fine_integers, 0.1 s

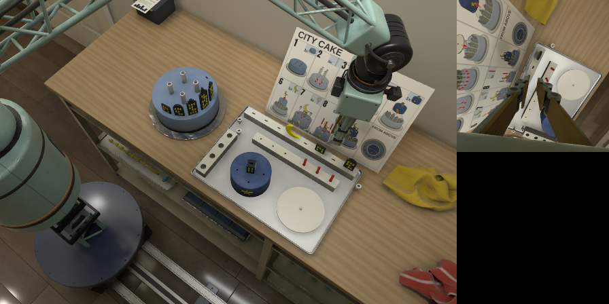R 601 -750 180, -1 3 -100, -96 -28 0, 21. Base. Camera 18 -824 1044, 37 30 -88, 58 -81 -3
60100,-74954,18048,-25042,18723,373,2100,0,0,0

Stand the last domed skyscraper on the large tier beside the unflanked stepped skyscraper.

60662,-79862,15548,-23136,21226,-11,2099,4,14,0
